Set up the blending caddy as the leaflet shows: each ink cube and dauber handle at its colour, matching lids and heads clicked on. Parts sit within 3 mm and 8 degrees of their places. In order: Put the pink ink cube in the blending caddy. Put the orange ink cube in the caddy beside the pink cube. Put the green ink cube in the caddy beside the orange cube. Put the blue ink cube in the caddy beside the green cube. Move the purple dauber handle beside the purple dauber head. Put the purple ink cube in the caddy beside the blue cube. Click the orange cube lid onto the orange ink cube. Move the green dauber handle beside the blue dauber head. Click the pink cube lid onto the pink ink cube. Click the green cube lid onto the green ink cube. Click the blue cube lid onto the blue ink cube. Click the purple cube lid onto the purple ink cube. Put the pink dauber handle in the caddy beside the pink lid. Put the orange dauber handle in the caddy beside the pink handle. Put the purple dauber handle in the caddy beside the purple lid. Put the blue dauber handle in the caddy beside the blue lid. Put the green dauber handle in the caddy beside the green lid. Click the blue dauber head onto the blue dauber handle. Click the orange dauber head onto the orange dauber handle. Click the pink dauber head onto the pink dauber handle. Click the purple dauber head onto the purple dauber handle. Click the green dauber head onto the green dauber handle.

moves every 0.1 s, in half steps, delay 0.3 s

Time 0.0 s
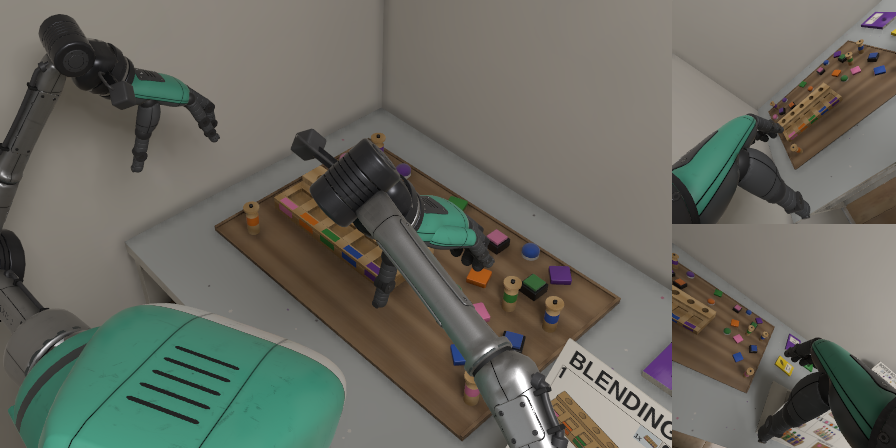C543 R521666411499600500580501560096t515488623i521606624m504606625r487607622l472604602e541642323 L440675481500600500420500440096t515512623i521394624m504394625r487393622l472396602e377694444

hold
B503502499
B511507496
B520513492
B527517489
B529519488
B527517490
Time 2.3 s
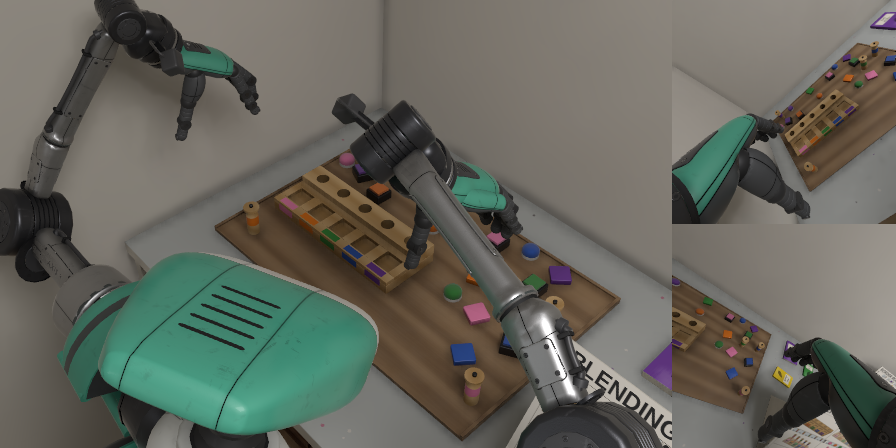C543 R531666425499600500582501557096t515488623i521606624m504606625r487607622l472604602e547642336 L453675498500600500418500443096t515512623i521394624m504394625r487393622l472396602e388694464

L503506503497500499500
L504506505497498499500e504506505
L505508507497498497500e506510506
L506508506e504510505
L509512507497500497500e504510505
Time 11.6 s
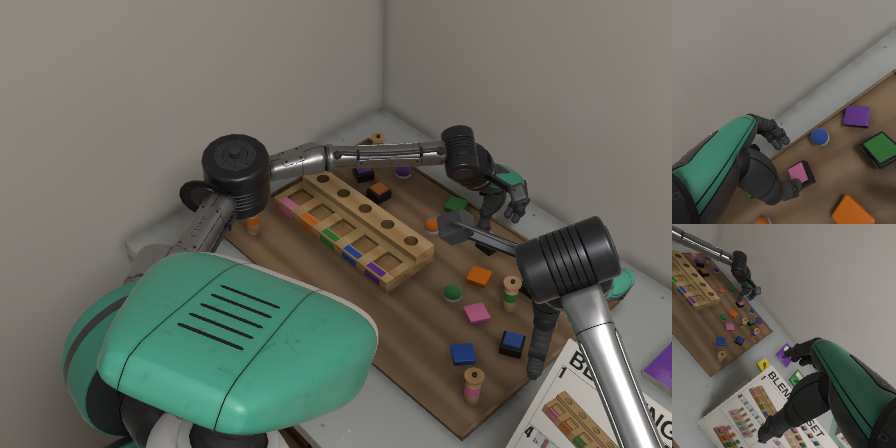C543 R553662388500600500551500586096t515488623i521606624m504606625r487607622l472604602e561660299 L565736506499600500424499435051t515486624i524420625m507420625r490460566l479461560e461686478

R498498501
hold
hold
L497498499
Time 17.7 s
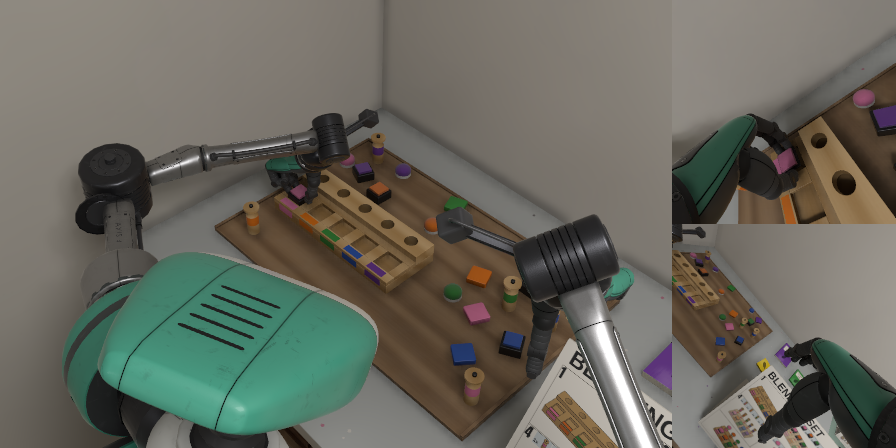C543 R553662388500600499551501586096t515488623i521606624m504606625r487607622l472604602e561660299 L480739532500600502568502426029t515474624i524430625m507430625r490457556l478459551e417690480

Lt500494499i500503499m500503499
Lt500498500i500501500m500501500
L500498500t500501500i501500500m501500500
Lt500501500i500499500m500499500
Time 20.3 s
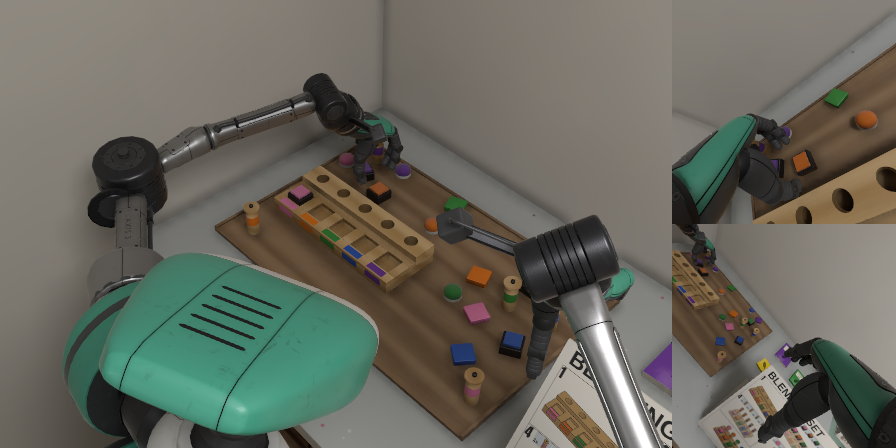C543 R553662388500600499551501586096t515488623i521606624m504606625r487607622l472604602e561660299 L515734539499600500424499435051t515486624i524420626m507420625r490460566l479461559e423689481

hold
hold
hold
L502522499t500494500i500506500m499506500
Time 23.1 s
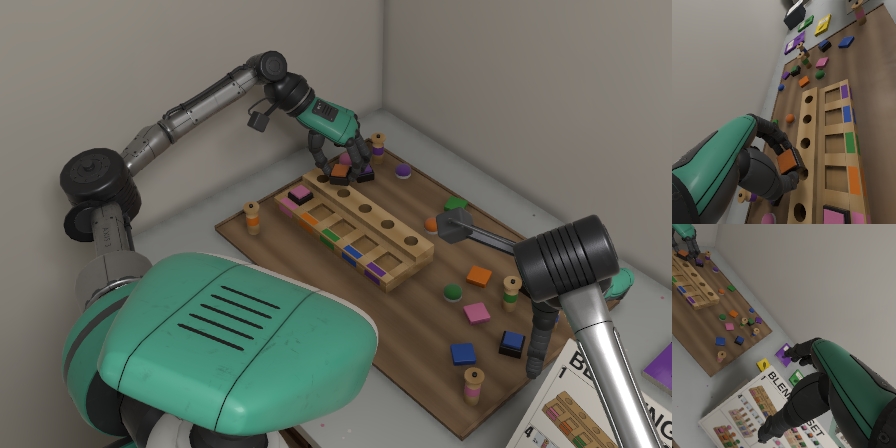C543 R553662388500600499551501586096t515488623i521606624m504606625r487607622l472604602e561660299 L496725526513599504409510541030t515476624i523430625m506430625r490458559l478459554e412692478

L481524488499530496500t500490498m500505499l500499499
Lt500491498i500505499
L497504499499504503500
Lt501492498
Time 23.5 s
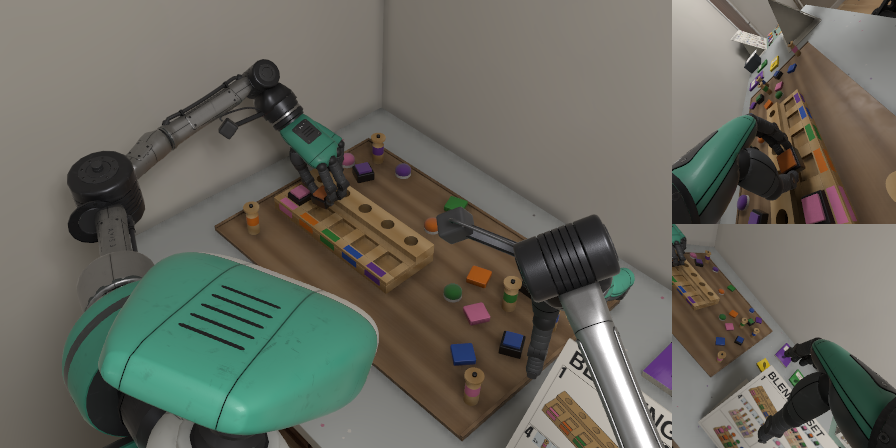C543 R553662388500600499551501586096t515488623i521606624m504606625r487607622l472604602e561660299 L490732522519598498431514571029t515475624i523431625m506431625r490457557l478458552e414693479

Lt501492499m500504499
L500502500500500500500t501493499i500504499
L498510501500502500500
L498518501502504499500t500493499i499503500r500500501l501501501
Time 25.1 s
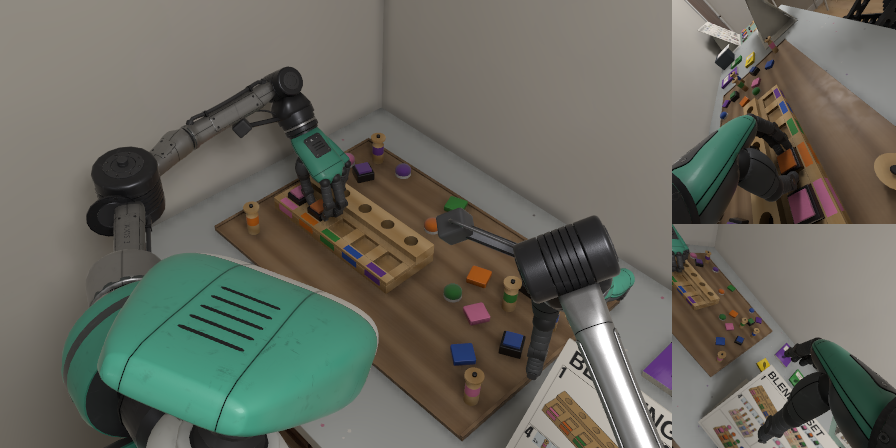C543 R553662388500600499551501586096t515488623i521606624m504606625r487607622l472604602e561660299 L489739522501600499434501575030t515476624i524431625m506431625r490458560l478460554e421693481

L500502500t500501500i500499500m500499500
L500500500t500502500i500499500m500499500l500500501
L500498500t500503500i500498500m500498500
L498486501t500503500i500498500m500498500
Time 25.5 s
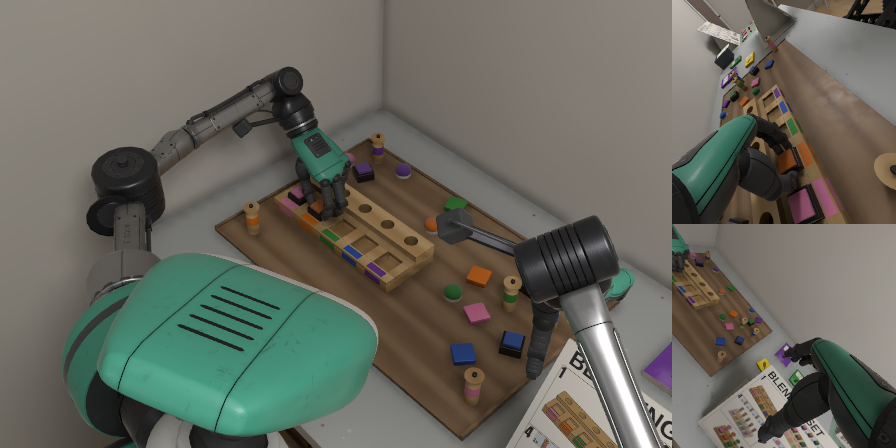C543 R553662388500600499551501586096t515488623i521606624m504606625r487607622l472604602e561660299 L489739521500600499434501575030t515476624i524431625m506431625r490458558l478459553e421693481

L501472497t500506500i500494500m500494500r500501501l500501501e503486503
L514450493t500508500i500492500m500492500r500502503l501501503
L532436484r500501505l501502503
L562444471498498501500l501501503
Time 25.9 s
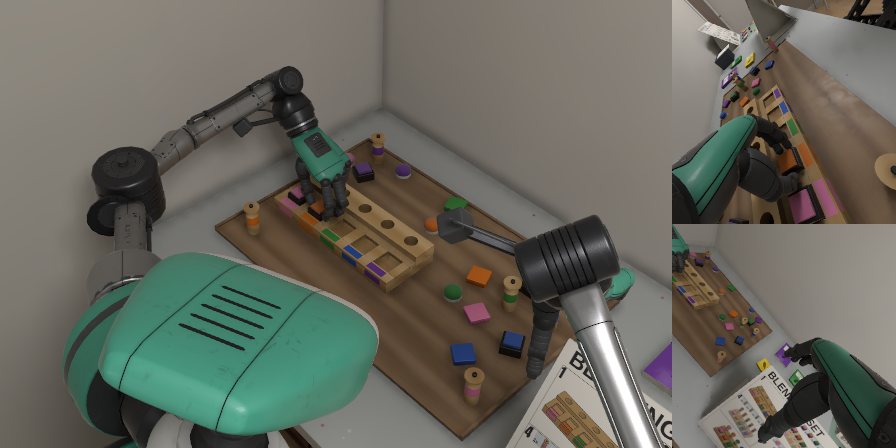C543 R553662388500600499551501586096t515488623i521606624m504606625r487607622l472604602e561660299 L489737522501600498434501575036t515479624i524428625m506428625r490458559l478459554e421692481

L588464460498496501500r500500502l500500502
L606484451500494500500i500499500r500500502l500500502
L611496447e553488506
L612498446502494499500l500500501e559488504
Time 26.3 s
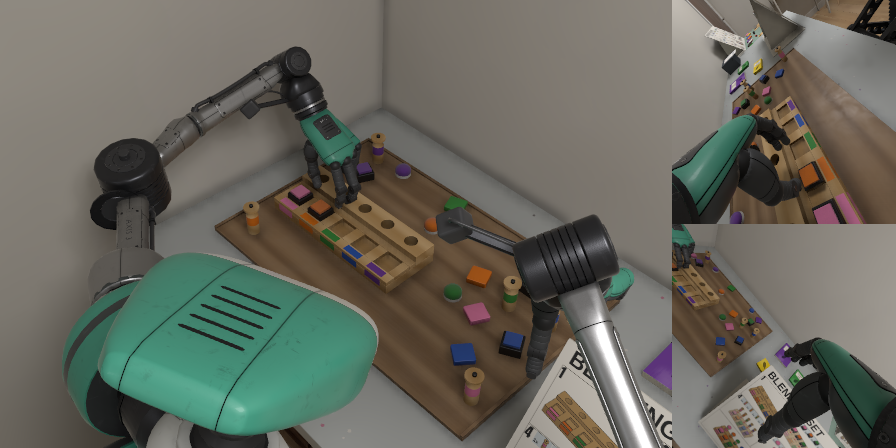C543 R553662388500600499551501586096t515488623i521606624m504606625r487607622l472604602e561660299 L498726517500600498433502574050t515486624i524421625m506421625r490459564l479461557e427688482

L612498446502494499500e564488500
L612500446500494500500e571490496
L611502447499494498500e576492494
L611508447501494497500e577494489
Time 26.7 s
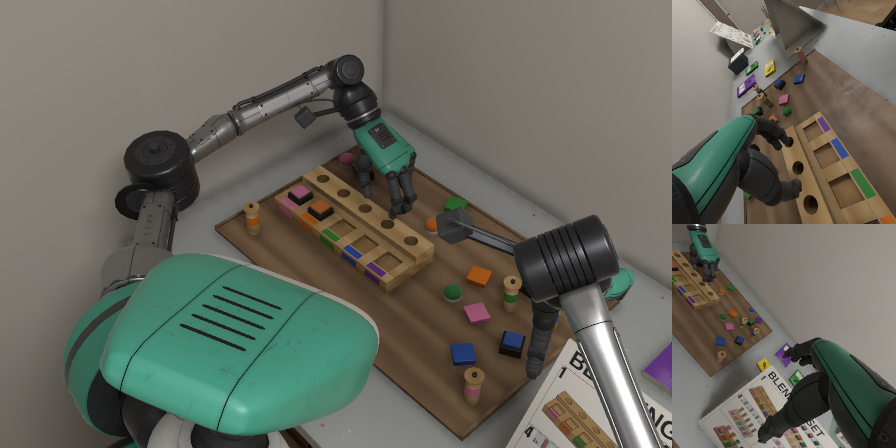C543 R553662388500600499551501586096t515488623i521606624m504606625r487607622l472604602e561660299 L521725506500600499430501572051t515486624i524420625m506421625r490460566l479461559e439686483

L612514446502494499500
L612526446502494499500
L611536449502494499500
L608540450501494497500
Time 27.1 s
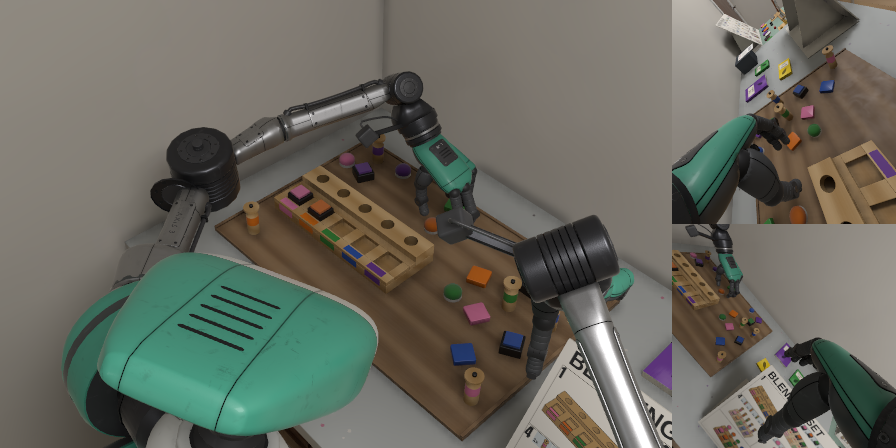C543 R553662388500600499551501586096t515488623i521606624m504606625r487607622l472604602e561660299 L544726494499600499427500569051t515486624i524420625m506421625r490460566l479461559e456685480

L602536452e593514451
L576528464502496499500
L549518478
L523510492
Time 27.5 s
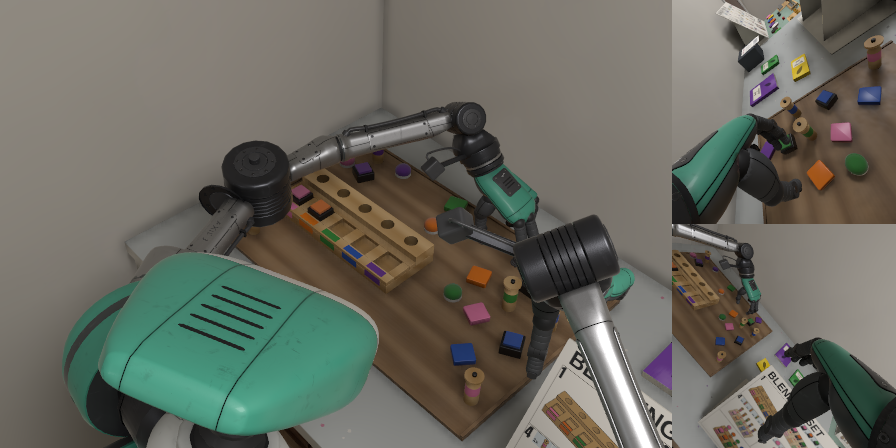C543 R553662388500600499551501586096t515488623i521606624m504606625r487607622l472604602e561660299 L567733483499600499425500566051t515486624i524420625m506421625r490460566l479461559e476688472

hold
hold
L498500501
hold
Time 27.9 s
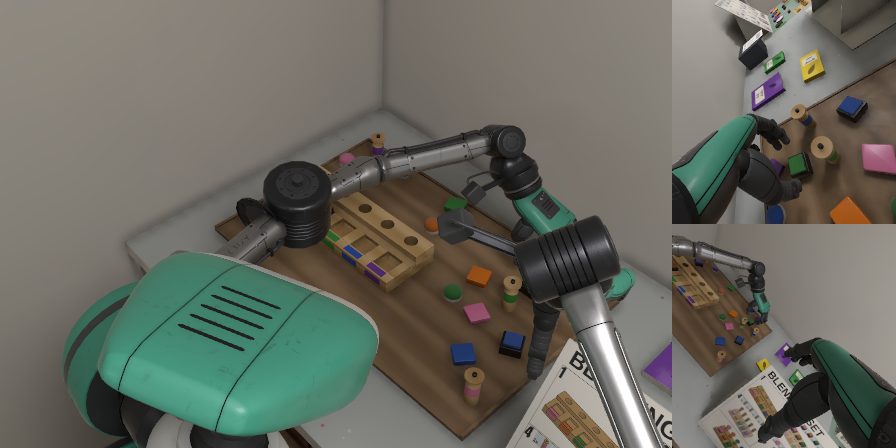C543 R553662388500600499551501586096t515488623i521606624m504606625r487607622l472604602e561660299 L576736479499600499424500565051t515486624i524420625m506421625r490460566l479461559e483689467

L500500500
hold
L500502500t500497500i500503500m500503500
L497520497t500491500i500508500m500509500
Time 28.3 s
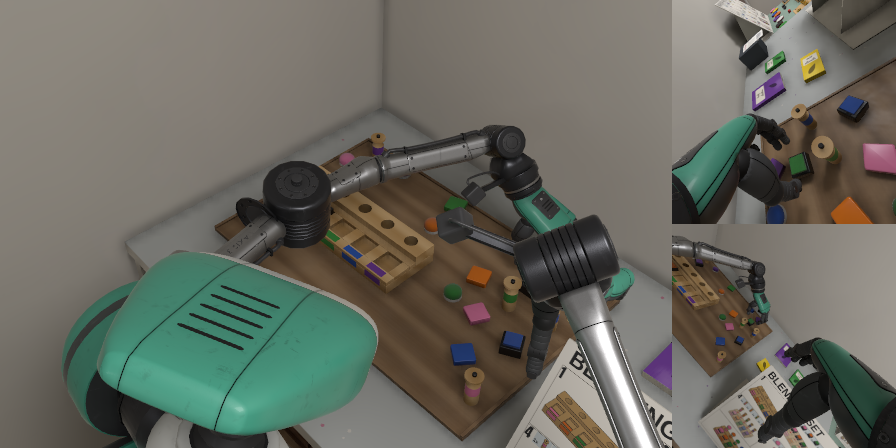C543 R553662388500600499551501586096t515488623i521606624m504606625r487607622l472604602e561660299 L576736479499600500424500565051t515486624i524420625m506421625r490460566l479461559e483689467

L494538496t500496500i500502500m500502499
L495538498t501482497i499508499m500508498r500500499l500500499
L499522498t500498500i500504500m500504500r500500501l500500501
L500508500t500498501m500504501l500500501
Lt500498500i500501500m500501500r500500501
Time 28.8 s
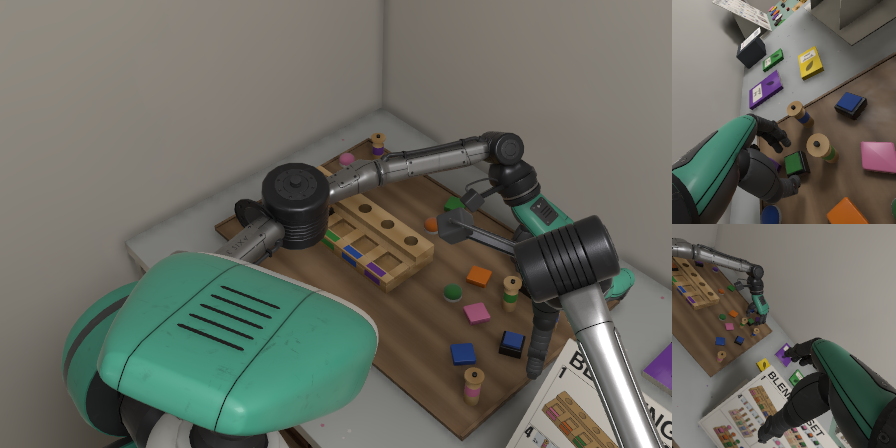C543 R553662388500600499551501586096t515488623i521606624m504606625r487607622l472604602e561660299 L575742478499600500424500565040t515480624i524425625m506426625r490460566l479461559e482692468

Lt502478494i499509498m500508497r500500498l501499498
L500498500t504465486i498516495m500515494r500500497
L498486501t503469489i498515496m500514495l501500497
L492470501t502472490i498516496m499515495r500500497l501500497
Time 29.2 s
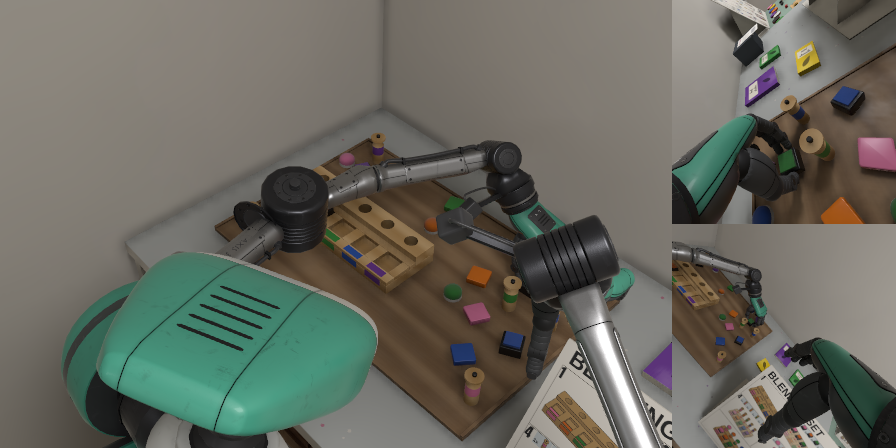C543 R553662388500600499551501586096t515488623i521606624m504606625r487607622l472604602e561660299 L576743478499600500424500565032t516476624i524430625m506429625r490460566l478461560e482693468

L472444510499500498500t501475492i499514496m499514495r500500497
L446424522499500496500t501479493i499512497m499512496l500500498e436460536
L415418535500502494500t501483495i499509498m500509497r499500497l500500498
L393428541500502494500t500486497i499507499m500508498l500500498
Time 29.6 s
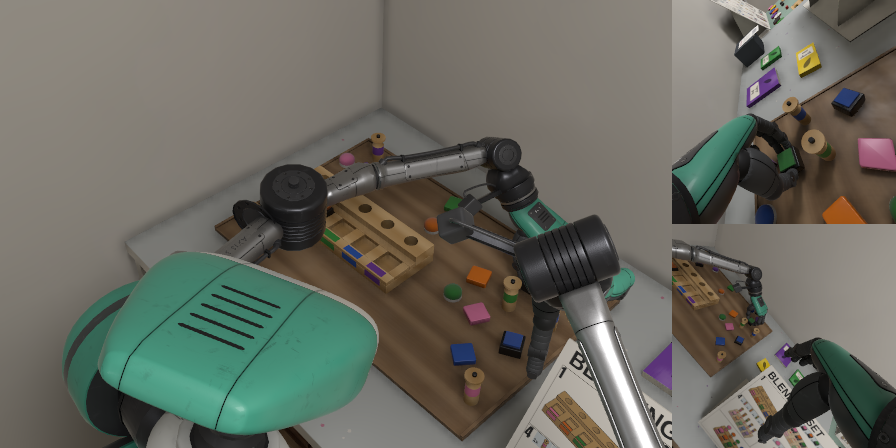C543 R553662388500600499551501586096t515488623i521606624m504606625r487607622l472604602e561660299 L574740479499600499424500565028t516473624i523430625m506429625r491460562l479461556e478690470

L385452546500502494500t500489497i500506499m500506498r500500497l500499498
L383474547497502492500t500490498m500505499r500499497l500499498e388500530
L384492549497502492500t500491498i500504499e388508519
L383498547497502492500l500499498e393514511
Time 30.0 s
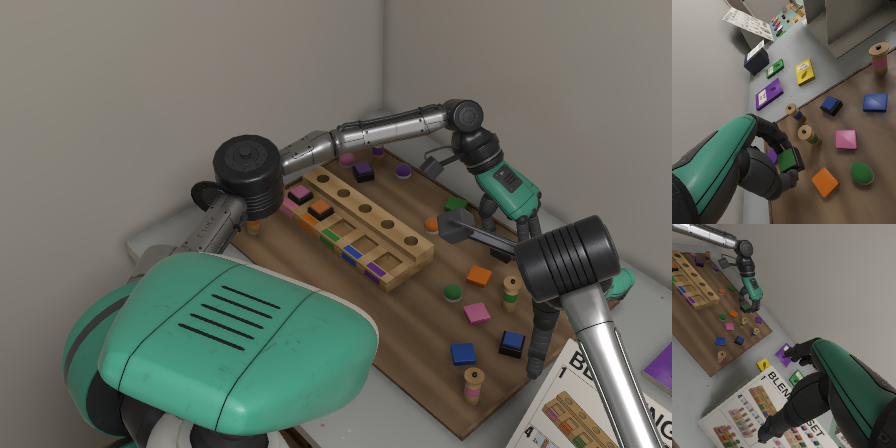C543 R553662388500600499551501586096t515488623i521606624m504606625r487607622l472604602e561660299 L556724486504600500425503566029t516474624i523430625m506429625r490460559l479460554e456684480

L383504547500502494500r500499499e399518503
L381508547500502494500t500490498l500499499e405520496
L381522547498502494500e409522488
L385534546498502494500t501488497i499506499m500507498r499498499
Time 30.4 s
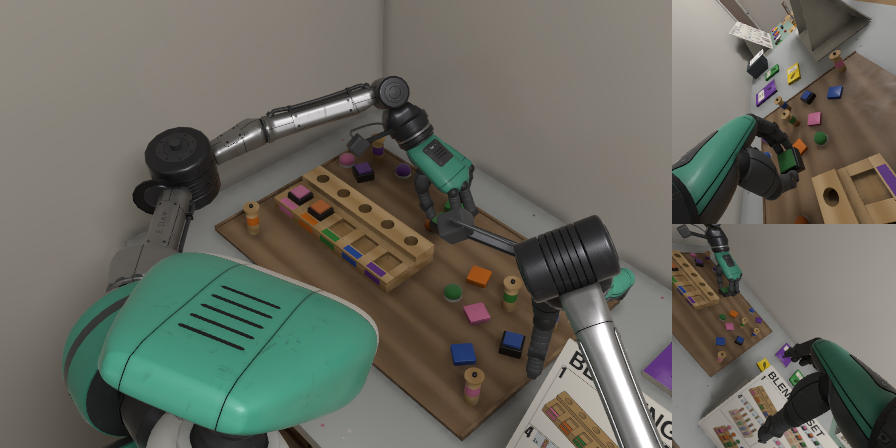C543 R553662388500600499551501586096t515488623i521606624m504606625r487607622l472604602e561660299 L533722496511599499426509566030t516475624i524430625m506429625r490459557l478459551e433687482

L396542542500502494500
L409544537501502496500
L441534524
L468520512499500498500
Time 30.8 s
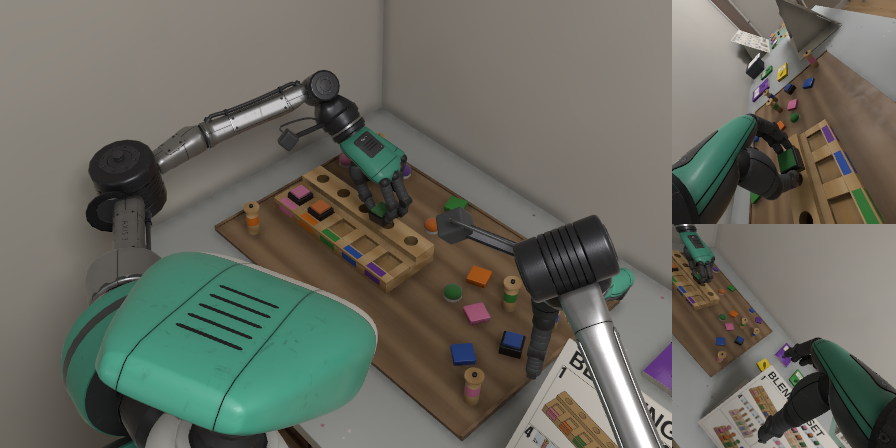C543 R553662388500600499551501586096t515488623i521606624m504606625r487607622l472604602e561660299 L509727506516599499427513567030t516475624i524431625m506429625r490457556l478458551e415692480

L489510504
hold
hold
Lt500489498i499505499m499506499
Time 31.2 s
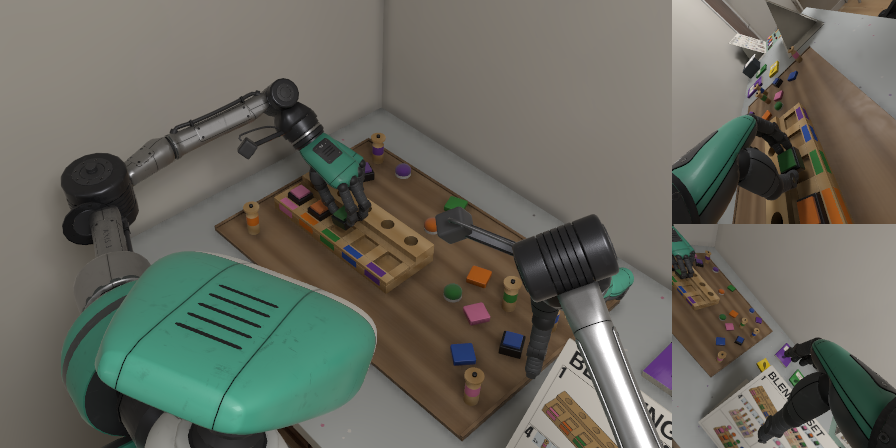C543 R553662388500600499551501586096t515488623i521606624m504606625r487607622l472604602e561660299 L498733511519598499428515567030t516475624i524431625m507429625r489457556l478458551e410693478

L500500500501502502500
L500508500499504503500
L498516501499506503500t500490498m500505498
L494514500501506502500t500491498i500504499
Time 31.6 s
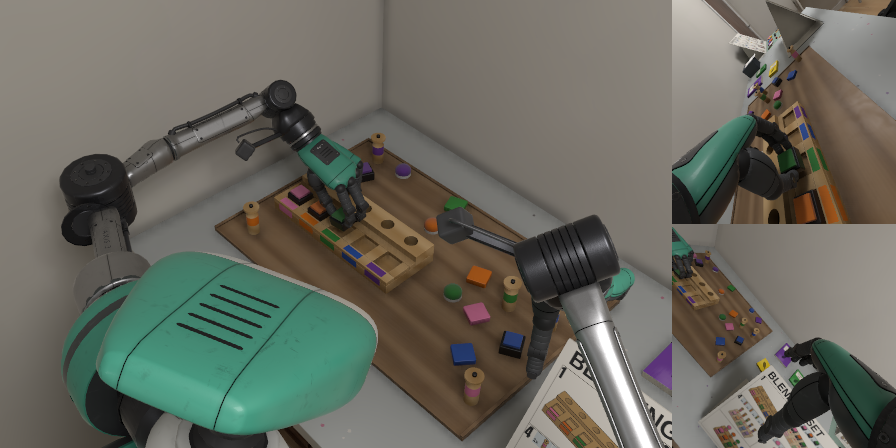C543 R553662388500600499551501586096t515488623i521606624m504606625r487607622l472604602e561660299 L498734511519598499428515568030t516475624i523431625m506429625r489457556l478458551e411693478

L491506499t500492498i500503499m500504498
L496506499501500508500t500493499m500504499
L502510499500500517500t500492498r500500501l500500501
L508514499500500523500t501489497i500505499m500506498
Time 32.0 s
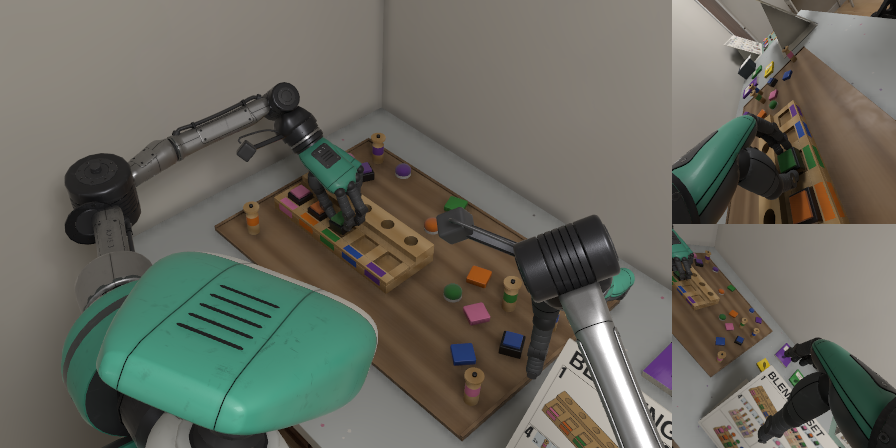C543 R553662388500600499551501586096t515488623i521606624m504606625r487607622l472604602e561660299 L497736511517599498430514570030t516475624i523430625m506429625r489457556l478458551e411694478

L511512500500500523500t501488497i500506499m500507498
L506506500500500517500t501488497r500500499l501500500
Lt501485497i499507499m500508498
Lt501485496
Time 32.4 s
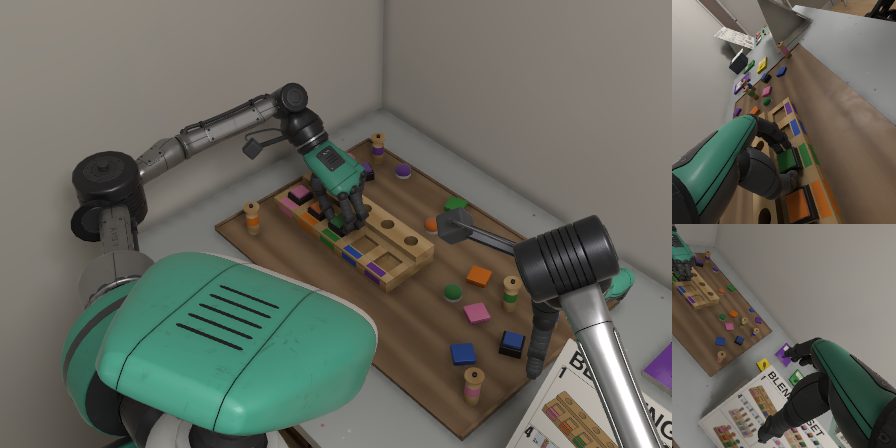C543 R553662388500600499551501586096t515488623i521606624m504606625r487607622l472604602e561660299 L498738511505600498429505570030t515475624i524430625m506429625r490457557l478458551e417693480

hold
Lt501489497i500505499m500506498
Lt500496500i500502500m500502500
L500500500t500501500i500499500m500499500
L500498500t500501500i500498500
L500496500t500502500i500498500m500498500
L500486500t500502500i500497500m500497500
L503472497t500506500i500495500m500494500r500501501l500501501
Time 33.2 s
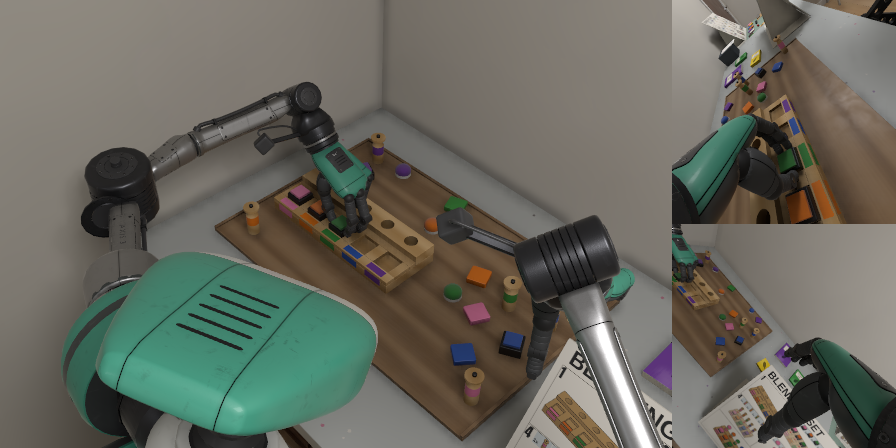C543 R553662388500600499551501586096t515488623i521606624m504606625r487607622l472604602e561660299 L498739511499600498429501570032t516476624i524429626m506428625r490457556l478458551e419693481

L513456489499498498500t500509500i500492500m500493500r500501502l500500503
L525450476500496500500i500494500m500495500r500502506l500501504
L549462454500492500500m500498500r500501504e504484501
L572482434500488500500l501502505
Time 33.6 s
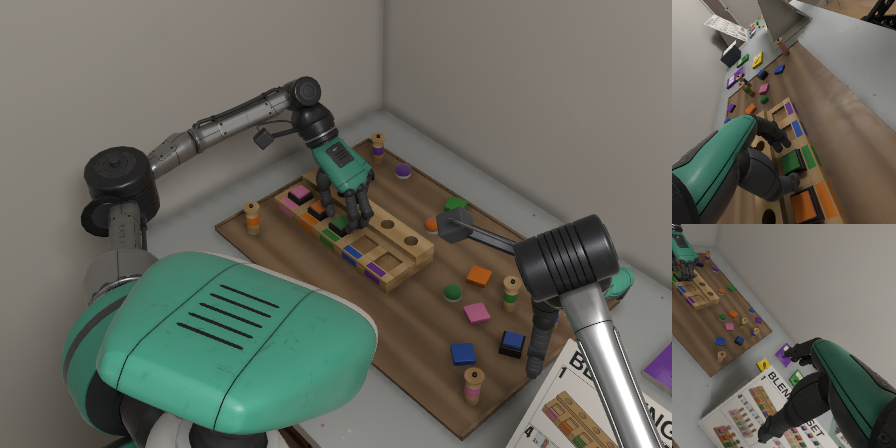C543 R553662388500600499551501586096t515488623i521606624m504606625r487607622l472604602e561660299 L499733510500600498429501570043t515481624i524424626m506422625r490458557l478459552e419692481

L584494421500484500500r500502503l501502503
L589498417500482500500r500502503l501501503
L590498414500482500500r500501503
L590500414500484500500l500500502e543486506
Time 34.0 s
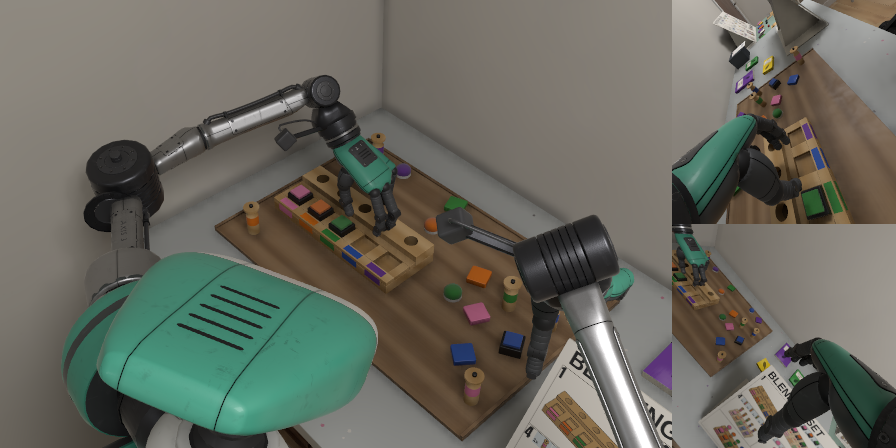C543 R553662388500600499551501586096t515488623i521606624m504606625r487607622l472604602e561660299 L512729498499600499423500564050t515486624i524420626m506420625r490459562l478461558e421689481

L592500413499484498500r500499502l500500501e551480505
L592500413499482498500
L592502413500482500500
L592502413502484499500
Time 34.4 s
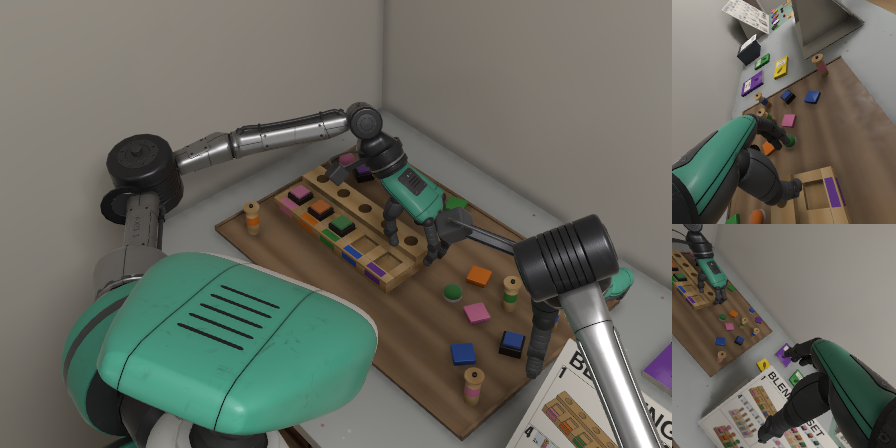C543 R553662388500600499551501586096t515488623i521606624m504606625r487607622l472604602e561660299 L531728480499600499416500554051t515486624i524420626m506420625r490460565l478461560e430687482

L589512412502484499500e578476491
L588520415499484498500e580478486
L578526427499484498500
L560530442499488498500
